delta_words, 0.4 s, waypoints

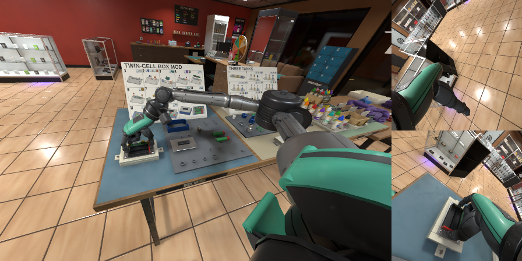R -179 354 353, -3 100 -1, -94 -3 -34, 47, tips 15 5 124, 14 88 126, 6 45 63, -10 43 56, -22 42 51. L -542 99 -4, 0 100 0, 95 0 -31, 96, tips 15 12 123, 21 -106 124, 4 -106 125, -13 -107 122, -28 -104 102. Base. Head -40 30. Camera 396, 5 59 81, 100 -9 0

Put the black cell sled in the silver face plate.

R down 6 away 1 tipaway 0 close 15t502533496i503469496m500499501r500499500l500500500 L left 1 away 1 tipaway 0 B500500500
